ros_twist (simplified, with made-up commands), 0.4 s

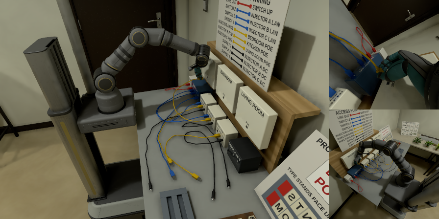R 570 91 911, 20 1 -98, -3 100 0, 10, tips 12 28 105, 20 51 105, 6 50 105. Base. Camera 231 -940 1455, 9 81 -58, 98 -16 -7

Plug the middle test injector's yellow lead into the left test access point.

twist: {linear: {x: 0.019, y: -0.002, z: 0.001}, angular: {x: -0.01, y: 0.02, z: 0.03}}
gripper: {position: 0.000}
thumb: {thumb_x: 0.000, thumb_y: -0.005, thumb_z: 0.000}
index: {index_x: -0.001, index_y: 0.003, index_z: 0.001}
middle: {middle_x: -0.001, middle_y: 0.003, middle_z: 0.001}
cmd_vel: {linear: {x: 0.000, y: 0.000}, angular: {z: 0.000}}
